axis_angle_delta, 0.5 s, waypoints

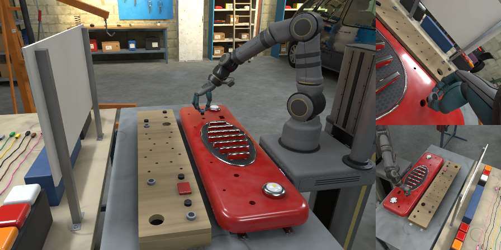R 387 -216 964, 0 -1 -100, 100 0 0, 16, tips 12 24 105, 19 52 105, 4 52 105. Base. Camera 623 846 1374, -15 -90 -41, -99 16 0

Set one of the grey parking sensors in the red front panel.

position: -0.6 0.3 -0.2; rotation: 0.46 0.83 0.32 0.5; gripper: 0.1; thumb: 0.2 1.2 -0.3; index: -0.1 -0.8 -0.2; middle: 0.0 -0.4 -0.1
